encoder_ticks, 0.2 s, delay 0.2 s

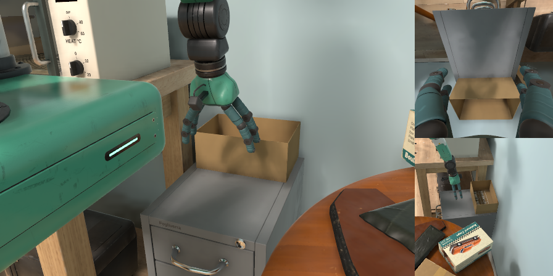R joints -89 53 107 -1 9 -90, 72 522 149, 1 20 -98, -100 0 -1, 126, tips 18 -74 147, 18 74 147, -18 74 147, -18 -74 147. Torso joints 790. Camera 339 -107 424, -40 84 -37, 91 41 -4
1038,2650,3263,2035,2149,1023,126,18,-74,147,18,74,147,-18,74,147,-18,-74,147,790

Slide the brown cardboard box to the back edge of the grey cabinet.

done
